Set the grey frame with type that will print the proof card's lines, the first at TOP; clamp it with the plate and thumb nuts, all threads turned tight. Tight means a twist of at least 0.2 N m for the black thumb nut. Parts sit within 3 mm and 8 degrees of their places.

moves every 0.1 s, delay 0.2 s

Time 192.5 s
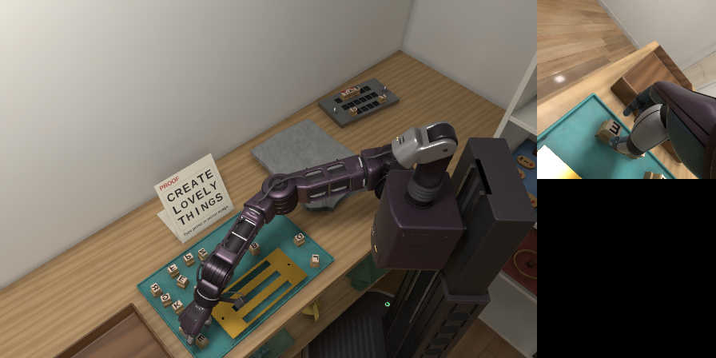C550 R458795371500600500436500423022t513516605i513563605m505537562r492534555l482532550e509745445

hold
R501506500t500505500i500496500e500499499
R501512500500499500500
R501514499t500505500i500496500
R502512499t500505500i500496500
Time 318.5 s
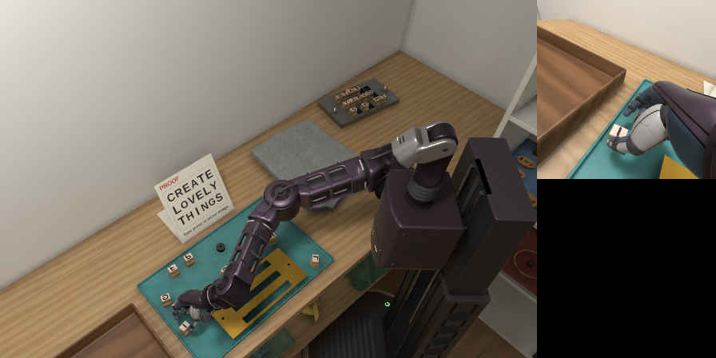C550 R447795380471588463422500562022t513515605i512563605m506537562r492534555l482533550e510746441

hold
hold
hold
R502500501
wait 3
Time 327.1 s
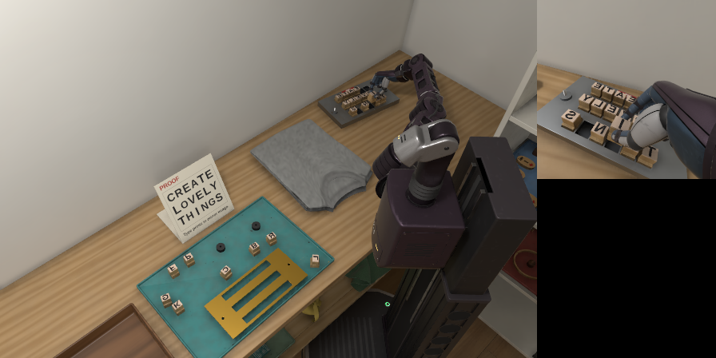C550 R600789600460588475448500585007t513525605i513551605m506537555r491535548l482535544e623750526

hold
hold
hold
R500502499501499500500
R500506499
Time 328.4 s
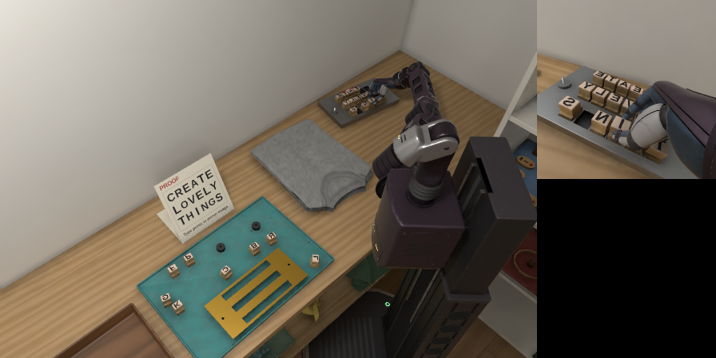C550 R599797600460589476446499584007t513525605i513551605m506537555r491535548l482535544e621753526

R499501498
hold
hold
Rt500504499i501496499
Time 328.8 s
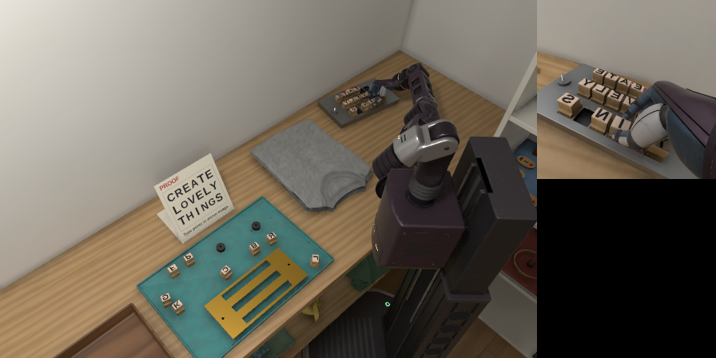C550 R599798600461589476446499584007t513525605i513551605m506537555r491535548l482535544e620754527

R499498498t500499500i500499500
R499494498t500498500i500502500
R499490498t500496500i499504500
R498483498500500500500t500490500i500512500m500500502r500500501l500500501
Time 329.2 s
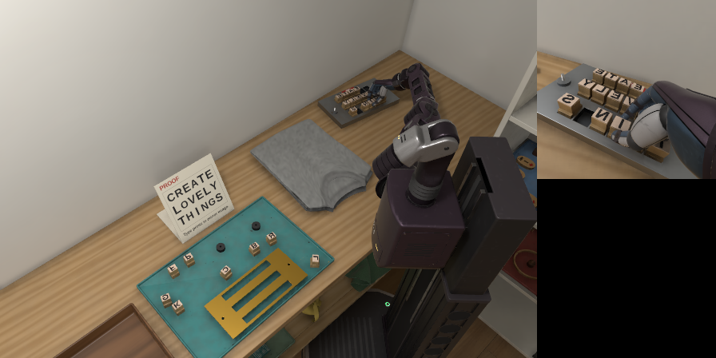C550 R599798600461589476446499584008t513523605i513552605m506537555r491535548l482535544e620754527

R498479498t500490500i500513500m500501503l500498502
R494479496500498500500t500493500i500509500m500500504r500499505l500499502
R489484492500496500500m499500505l501498503
R478490486500491500500r500500503e507495496
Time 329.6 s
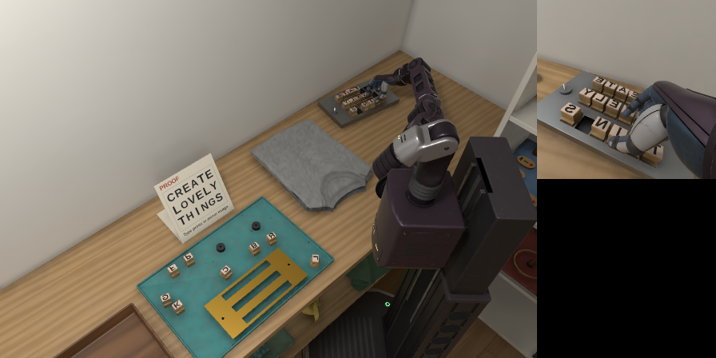C550 R599792600461589476446499584023t513514605i513563605m506538557r491535549l482534545e623752526

R467496479501487499500m500499503r500500502l501499502e509497496
R455499469501481499500r500500502e509495496
R447501461501476499500l500500501e505499496
R443501455501474499500l500500501e501498500
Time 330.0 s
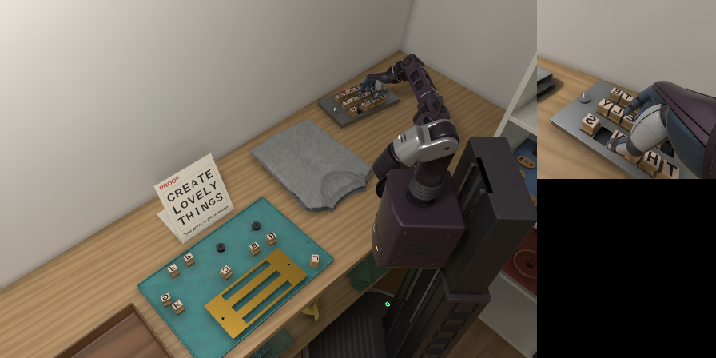C550 R590789594465589472436499577025t513513605i513565605m505537561r491535553l482532548e626750524

R443500453502473499500l500500501e498494503
R446500450502473499500r500499501
R449501447501472499500
R452500445501472500500
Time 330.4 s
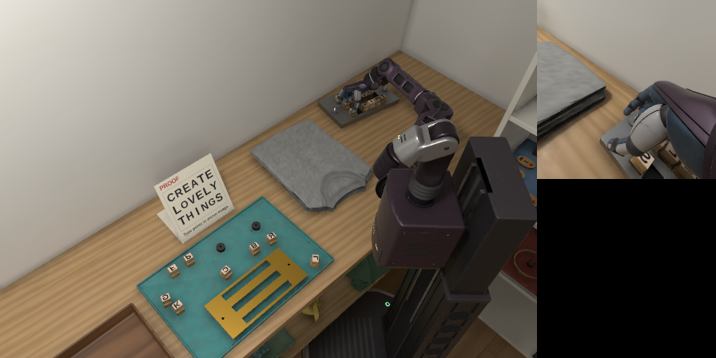C550 R570789578478591464414499551025t513513605i513565605m506536562r491534555l482532549e628749523

R454500443502472500500l500501501
R457499441502471500500
R460499439502471500500
R464499437502471500500
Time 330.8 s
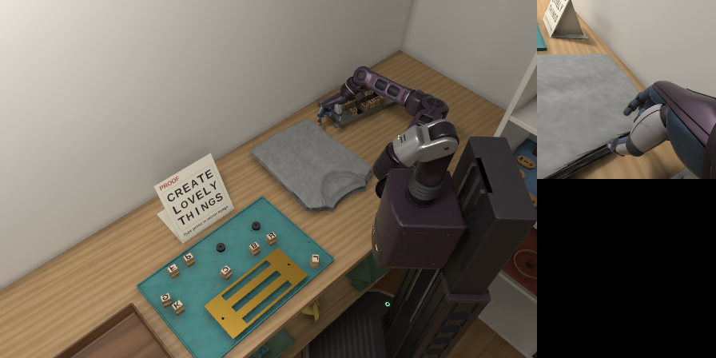C550 R552790557493592461401500517025t513513605i513565605m506536562r491534556l482533550e626748525

R468499435502471501500
R472499434502471501500
R475499434502471501500e473498512
R479499433502470501500
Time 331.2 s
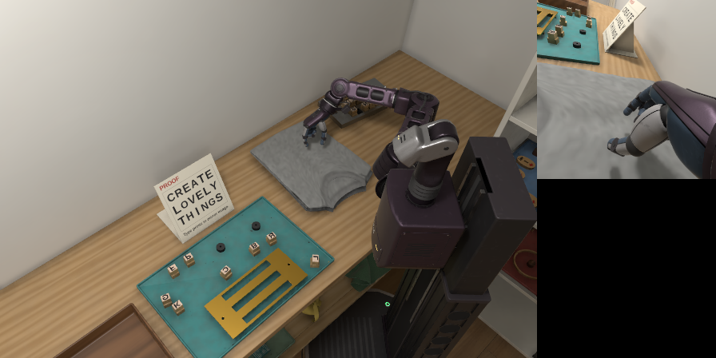C550 R540790537506593463401500483025t513513605i513565605m506536562r491534556l482533550e619746529

R483499432502470501500
R488499431501470501500
R491499430501470502500
R495499429501470502500
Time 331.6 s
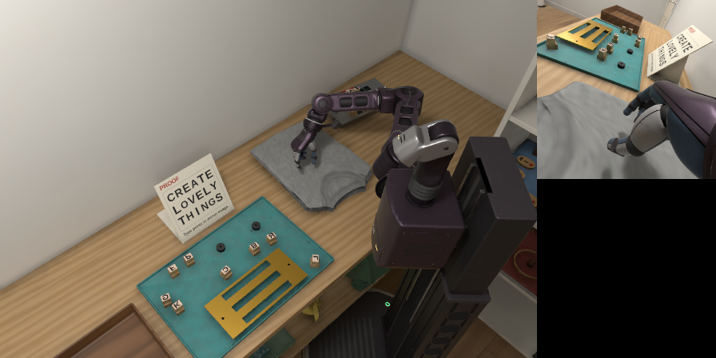C550 R532790512519594471415500447025t513513605i513565605m506536562r491534556l482533550e608744534

R498500430501470502500
R502500429501470502500
R504499429501471503500
R506499428501473503500
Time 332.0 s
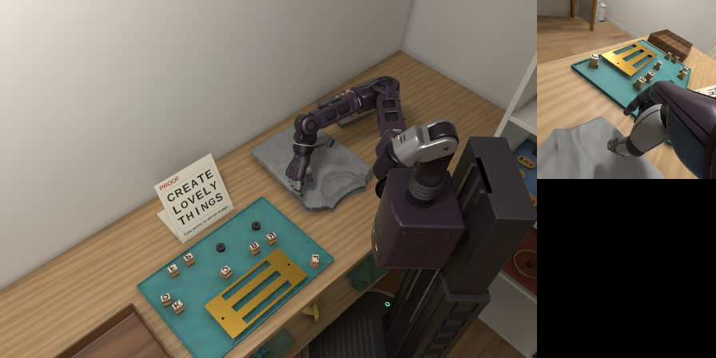C550 R530790482527595483447501415025t513513605i513565605m506536562r491534556l482533550e591738538

R506499427500476503500
R506500425500479502500e413478468
R506502427500484502500e415478457
R505507438500489501500e429485454
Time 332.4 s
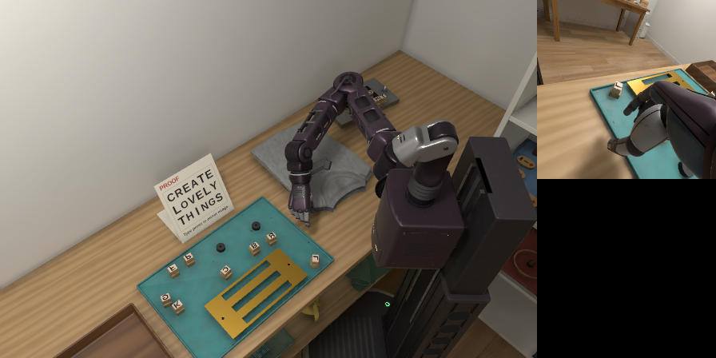C550 R532789455528596494479501402025t513513605i513565605m506536562r491534556l482533550e562733535

R505513451499494501500e448497460
R503514468499497501500
R502511480
R501506490
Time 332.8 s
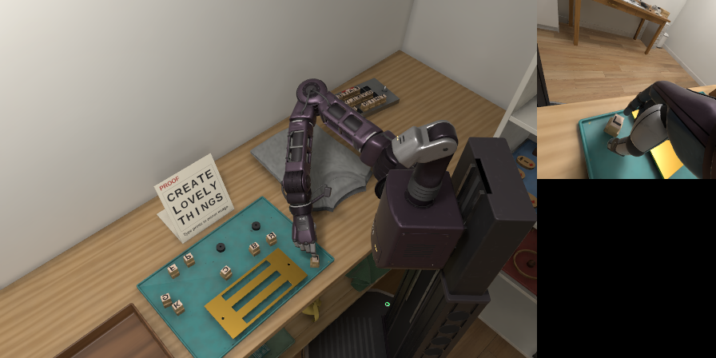C550 R534793433528596499493501400025t513513605i513565605m506536562r491534556l482533550e534727519

hold
hold
hold
hold
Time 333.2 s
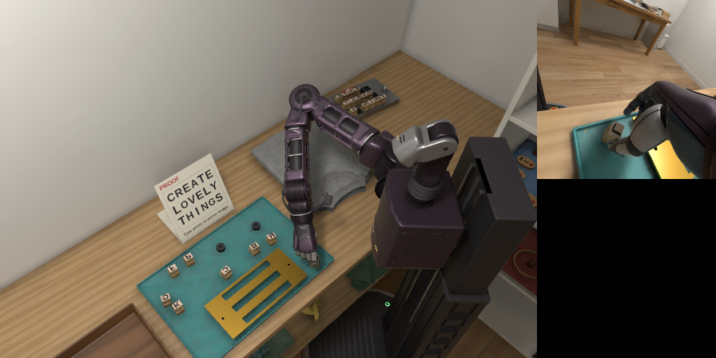C550 R535795430528596498493500400025t513513605i513565605m506536562r491534556l482533550e529728515

hold
R501501500
R502501500
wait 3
R500506499t500506500i500495500
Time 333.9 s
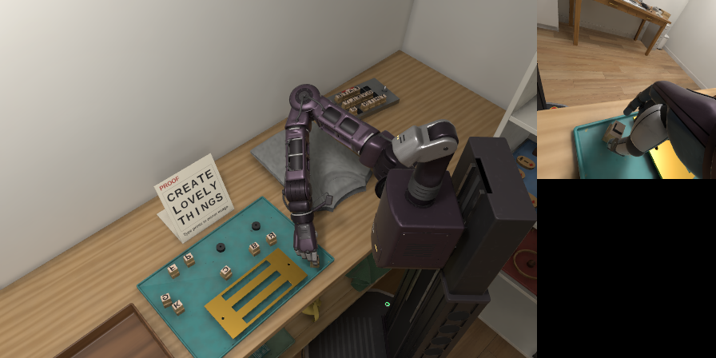C550 R535795430527596498493500400025t513513605i513565605m506536562r491534556l482533550e529728515

R500512499500499500500
R500514499i500495500
R500511499t499505500i500495500
Rt499505500i500495500
R501502499t500505500i500495500
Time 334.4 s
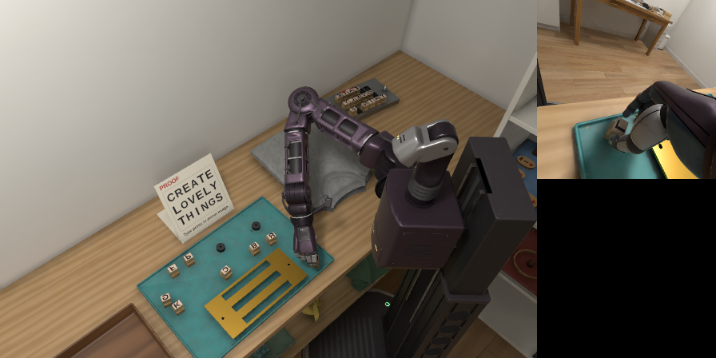C550 R535799430528596498494500400018t513518605i513560605m506536562r491534556l482533550e528730514

Rt500505500i500495500
Rt500502499i500498499
Rt501506498i501494498m500500499r500500499l501500498
R500499499m500500498r500500497
R500495499i501494499m500500497
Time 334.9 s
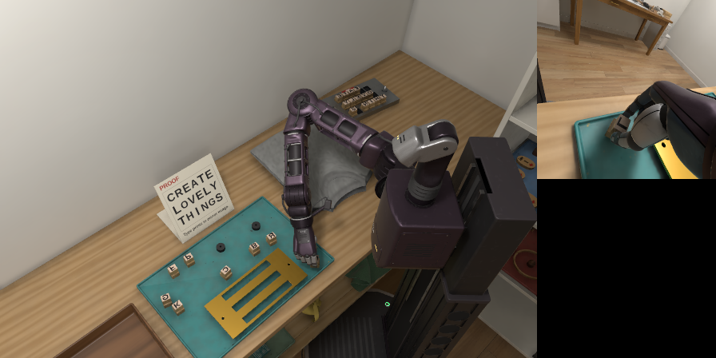C550 R535800430528596498494500400011t512522605i513556606m506536562r491534556l482533550e528731514

R501490499t500506499l500500498
R501483499m500500497r500500498l500500498
R501479499
R500477499
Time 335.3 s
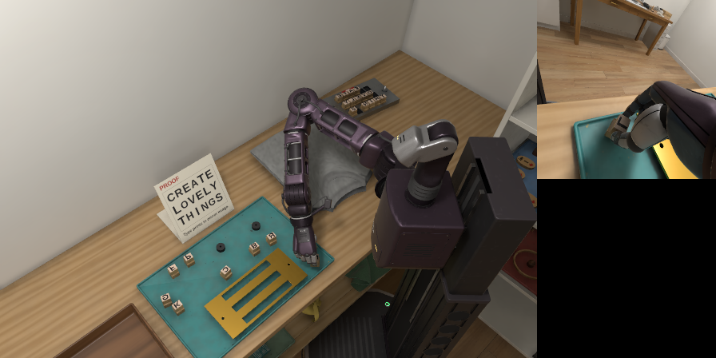C550 R535799430527596498494500400011t513523604i513555605m506536559r491533553l482533548e528730514

R500480499e504487502
R495484499500502500500
R489490499500504500500m500501499r500501499l500501499
R477495500500507500500
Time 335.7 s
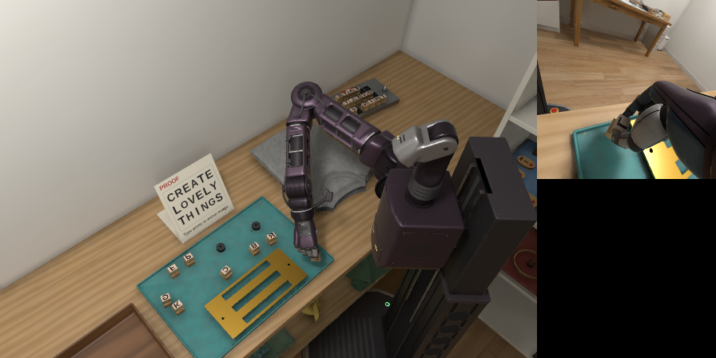C550 R535790430527596498494500400011t512523605i513555605m506536557r492533552l482533547e530726516

R466499503500510500500
R452502507500514500500
R442503512500517500500e502505502
R437502518500518500500e503503503
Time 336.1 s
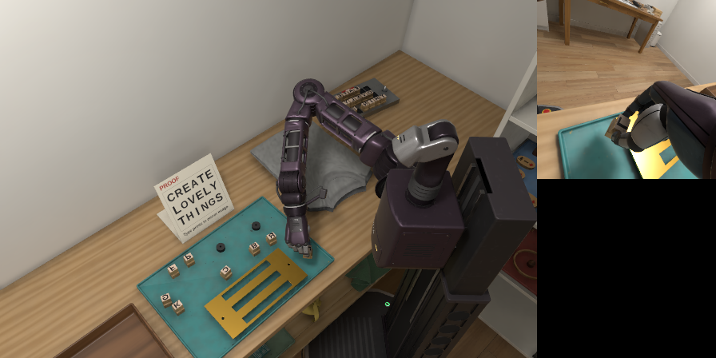C550 R527788431527596496485500401011t512523605i513555605m506537556r492534551l482534546e531724516

R437501524500518501500
R440501529500517501500
R444502533500517500500
R453502531500515500500
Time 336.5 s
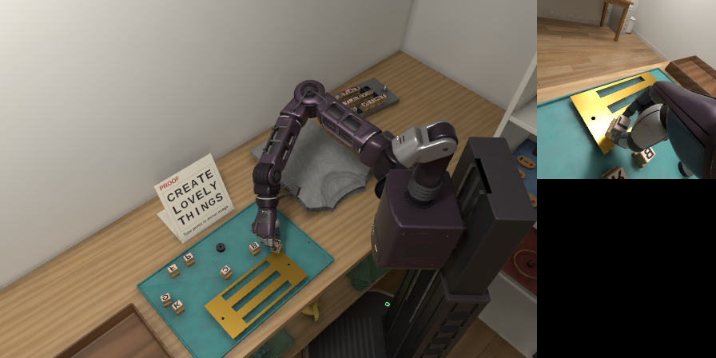C550 R507789436527596491466500406011t512523605i513555605m506537556r492534551l482534546e532727518

R463502527501512501500e502503502
R476501519501508501500
R485501512501505501500
R493506505
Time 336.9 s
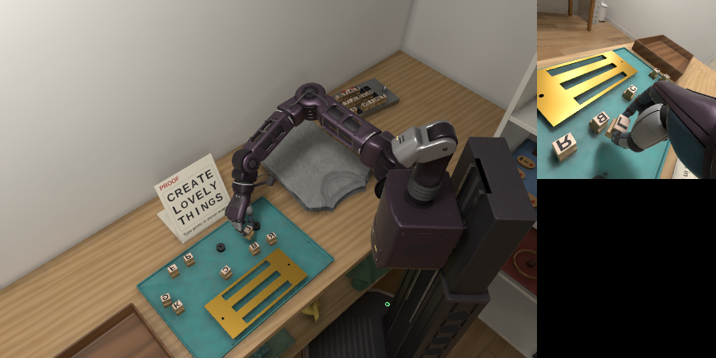C550 R486789448524596485447500415011t512523605i513555605m506537556r492534551l482534546e533730519

R498514501
R501519499
R501518499
R501515499
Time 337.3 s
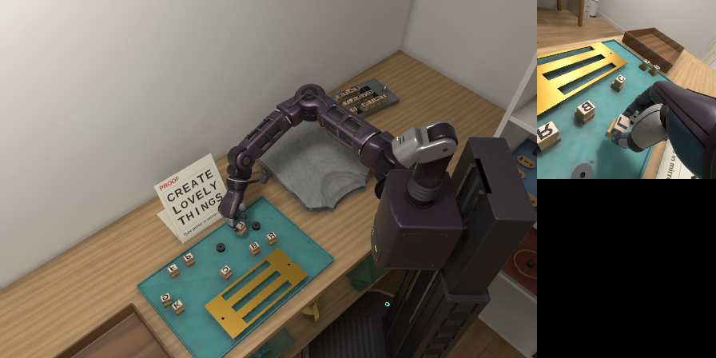C550 R481792453523596484442500418011t512523605i513555605m506537556r492534551l482534546e532731518

R501512499
R501509499
R501506499
hold
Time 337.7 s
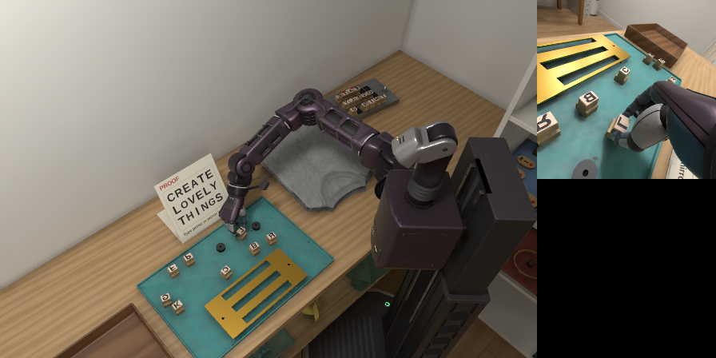C550 R481799453523596484442500418011t512523605i513555605m506537556r492534551l482534546e532735518

hold
hold
hold
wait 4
R501498499t500503499i500497499
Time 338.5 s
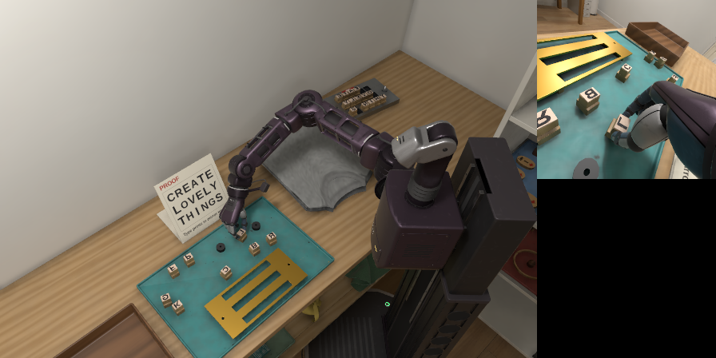C550 R481800453523596484442500418011t512523605i513555605m506537556r492534551l482534546e532736518

R501497499t500501500i500499500
R501494500t500498500i500502500e501494502
R501491500t500496500i500504500
R501484499t500493500i500507500m500500501r500500501l500500501
R501479499t500495500m500499504r500500502l500499502
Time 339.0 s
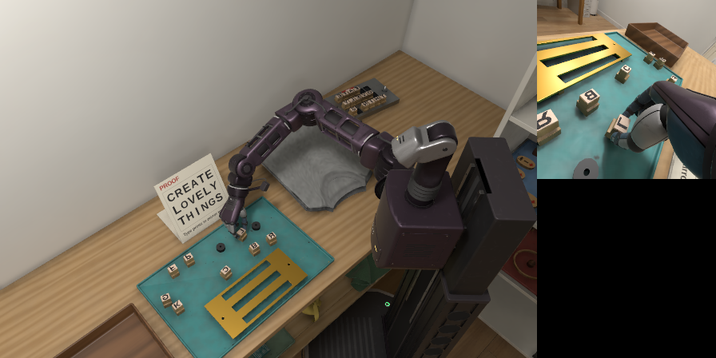C550 R481799453523596484442500418013t512521605i513557606m506537556r492534551l482534546e532735518

R501479499500502500500r500500503
R501484499500505501500i500501500m499500504l501499502
R501491499502511502500r500500502l501499502
R501496500503516502500m500500502r500500502l500500501
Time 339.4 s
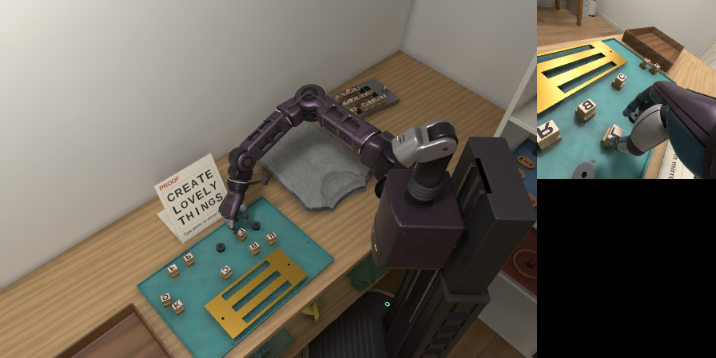C550 R481792453522596484442500419021t512516605i513563606m506536559r492534553l482533547e533731519

R501500500503522503500l500500501
R502501499503526503500m500500501l500500501e505479501
R503500498504528503500e504490502
R503499498505529502500
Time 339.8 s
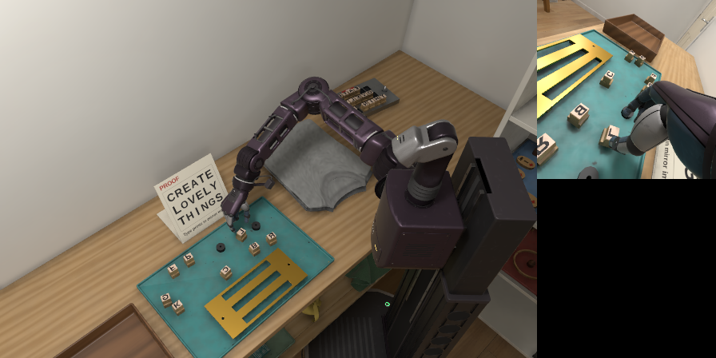C550 R481791453515597483424500435022t512516605i513563606m505536562r492534555l482533549e535726520

R501499499505531503500
R500499499505532503500
R500500498505532503500
R500501498505531502500
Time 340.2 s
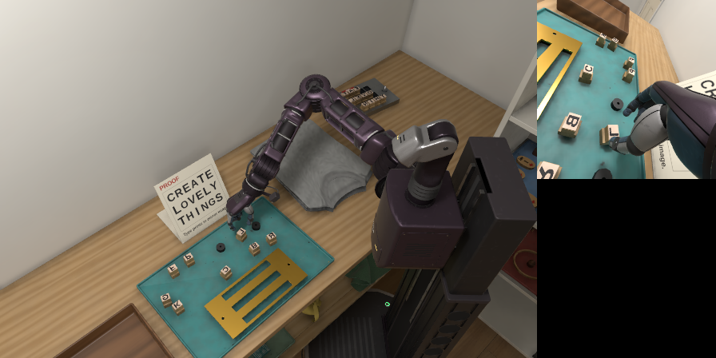C550 R481791453506599485405501469022t512516605i513563606m505537562r492534555l482533550e536724520

R501503498506531501500e479501479
R501504498506531500500e476495474
R501505498506530499500e474489467
R501505498506530498500e475483465
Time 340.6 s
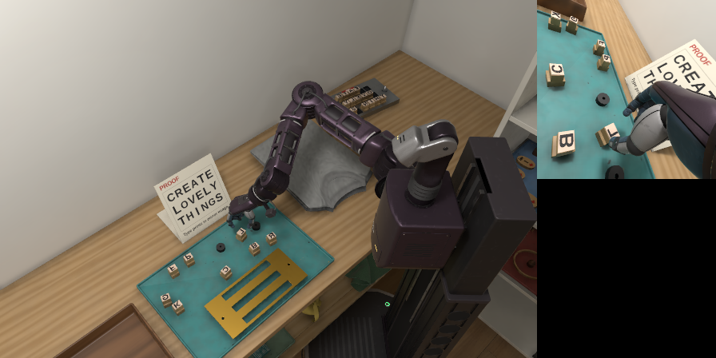C550 R481792453499600491401500510022t512516605i513563606m505537562r492534555l482533550e530726516

R501506499505527498500e478484464
R500505499504522499500e483488469
R500504500503515499500e489492478
R500503500502510499500e493494485
